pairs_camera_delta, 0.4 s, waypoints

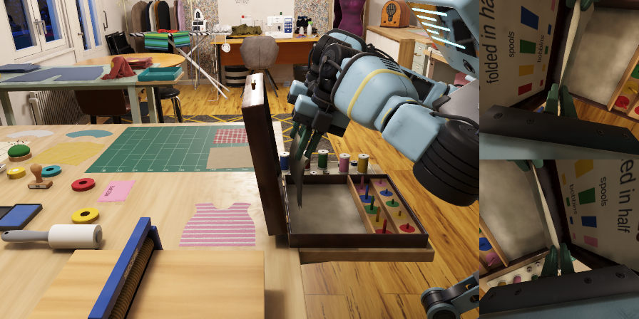R 142 -63 994, -32 85 42, -94 -32 -7, 7. L 139 -9 873, -31 86 41, 95 31 6, 6. Base. Camera 523, -3 -92 -40

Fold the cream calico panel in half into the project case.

R: position x=-2 y=+22 z=+5 rotation rx=-0.2 ry=-0.7 rz=+0.4 | L: position x=-2 y=+22 z=+5 rotation rx=-0.2 ry=-0.7 rz=+0.4 grip=+1 | base forward=+0 left=+0 turn_left=+0.0
